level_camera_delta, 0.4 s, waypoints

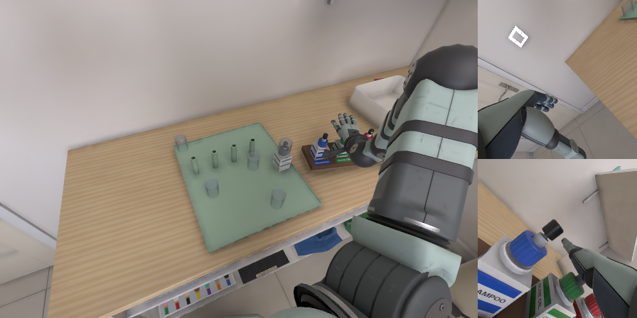R 348 535 562, 9 88 47, 17 -48 86, 25, tips 47 87 62, 22 121 81, 4 129 86, -15 121 82. L -494 395 83, 0 100 0, 54 0 -84, 81, tips 13 10 103, 18 -89 104, 3 -89 105, -11 -90 102. Base. Head -33 48. Camera 600, 0 75 66, 100 0 0

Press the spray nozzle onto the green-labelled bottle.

R500522497499500500499t500500500i500501499m500500500r500500501 L498502499500500500500 B500500500
